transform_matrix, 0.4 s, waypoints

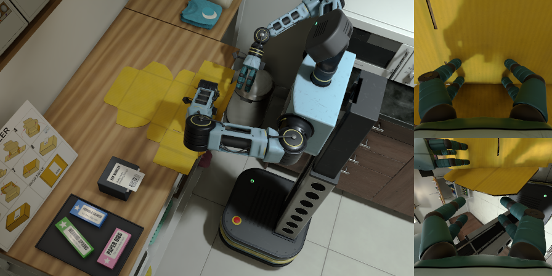R 311 -160 74, -2 79 -61, -3 -61 -79, 58, tips 19 -37 131, 19 37 131, -19 37 131, -19 -38 131. L 408 42 19, 1 1 -100, 2 -100 -1, 71, tips 19 44 131, 19 -44 131, -19 -44 131, -19 44 131. Base. Camera 132 992 1520, 13 -51 -85, -92 -38 8
right matrix: 0.999 -0.031 -0.020 0.311 -0.003 -0.609 0.793 -0.160 -0.037 -0.793 -0.608 0.074; gripper: 0.058; thumb: 0.019 -0.037 0.131; index: 0.019 0.037 0.131; middle: -0.019 0.037 0.131; ring: -0.019 -0.038 0.131
left matrix: 1.000 0.020 0.007 0.408 0.020 -1.000 0.006 0.042 0.007 -0.006 -1.000 0.019; gripper: 0.071; thumb: 0.019 0.044 0.131; index: 0.019 -0.044 0.131; middle: -0.019 -0.044 0.131; ring: -0.019 0.044 0.131
base: 0.000 0.000 0.000

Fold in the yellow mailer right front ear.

right matrix: 1.000 0.004 -0.019 0.365 0.018 -0.582 0.813 -0.160 -0.008 -0.813 -0.582 0.074; gripper: 0.057; index: 0.019 0.036 0.131; middle: -0.019 0.036 0.131; ring: -0.019 -0.037 0.131
left matrix: 1.000 0.011 0.003 0.408 0.011 -1.000 0.005 0.042 0.003 -0.005 -1.000 0.013; gripper: 0.072
base: 0.001 -0.001 0.001
